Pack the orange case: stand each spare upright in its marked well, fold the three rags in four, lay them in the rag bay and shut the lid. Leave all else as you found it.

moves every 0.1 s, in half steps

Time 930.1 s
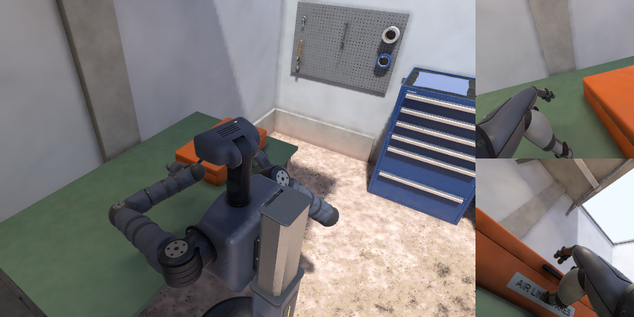C536 R512733581427526563479404516083t515505625i523607623m506599626r490541561l479539556e596738482 L439724529495586551588528461096t515512623i524394624m507394625r490460566l479461559e405697439

Rt500478498i500504500l501499503
Ri500496502l500500502
Rr500500502l500500502
Ri500499501
Rr500499501
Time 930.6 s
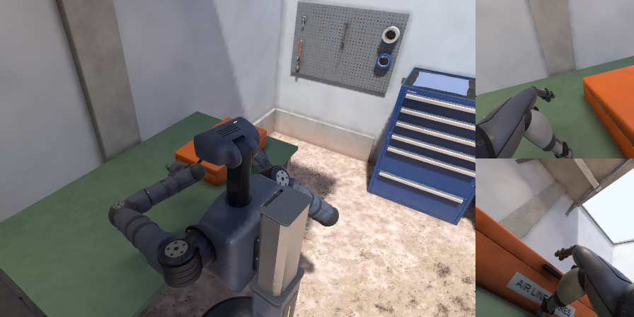C536 R512733581427527563479404516096t515488623i523606624m506606625r490541565l478539559e596738482 L439724529495586551588528461096t515512623i524394624m507394625r490460566l479461559e405697439

Rr500499501
hold
hold
R503498498 L501498494
R510498493 L503494488
R516494485e517482487 L505488476500500503500
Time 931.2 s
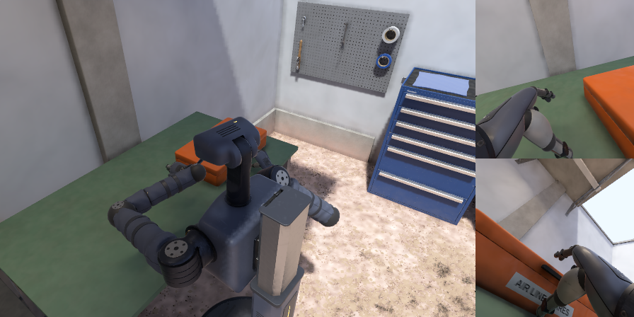C536 R514733580427527563479404516096t515488623i523604625m506606625r490540566l478539560e596738481 L439723527495586551587528461096t515512623i524394624m507394625r490460566l479461559e404697439

R524492479e525472483 L506482465499502506500
R526484478498500497500e532462483 L507480460499502506500
R521476479497500492500e537450486 L507478460499502506500
R515468481496500488500e540440492 L507478460499500506500
R512464483493500485500e539434495 L505480458499500506500
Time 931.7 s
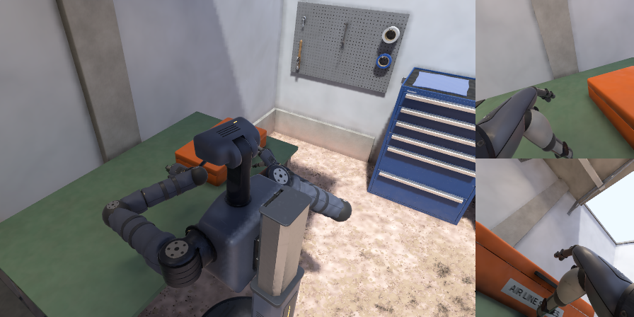C536 R519727574429533563473406519096t515488623i523604625m506606625r490540566l478539560e605726478 L441718517491586550585533459096t515512623i524394624m507394625r490460566l479461559e401694436

R509460483493500485500e535434496 L507480457
R507458482493498485500e528438494 L508478458499502506500
R507458482493498485500e524442492 L507478460499502506500e493474490
R508460484493500485500e523440490 L507478460499502506500e491460492
R508462484493500485500e520438493 L507478460e492452493
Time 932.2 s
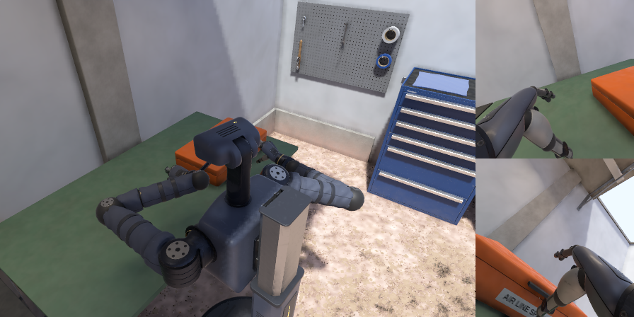C536 R522717570435547559459412525096t515488623i523604625m506606625r490540566l478539560e613709476 L443712506488585551583537458096t515512623i524394624m507394625r490460566l479461559e399688434

R506462485493500485500 L508478458498500504500e494444492
R505466486495500486500 L507482460499500506500e497442492
R506472488496500488500 L505482464499502506500e497446490
R504478492497500492500 L505486471e501454492
R502484493498500494500 L504490479498500501500e505464496
